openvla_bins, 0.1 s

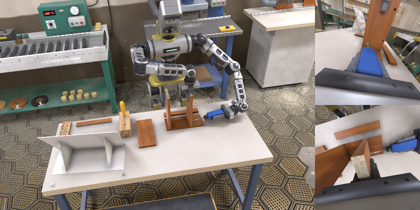R 204 -38 1642, 6 79 62, 99 -12 6, 16. L 375 67 1727, -97 24 -5, -19 -60 78, 42. Base. Camera 1194, -7 -79 -62

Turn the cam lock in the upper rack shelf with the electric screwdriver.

128 128 128 128 128 128 0 126 128 128 128 128 128 74 128 128 128
